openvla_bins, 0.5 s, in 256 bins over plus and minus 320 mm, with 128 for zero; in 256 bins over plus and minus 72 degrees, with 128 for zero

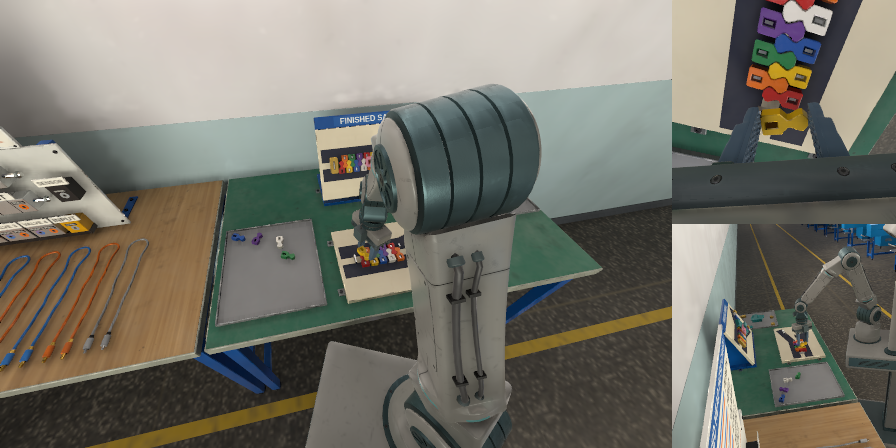R 90 74 713, -1 66 75, 53 64 -56, 43. Base. Head 12 49. Camera 668, 0 -66 -75

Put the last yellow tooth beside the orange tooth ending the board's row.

170 120 142 128 148 151 77 128 128 128 128 128
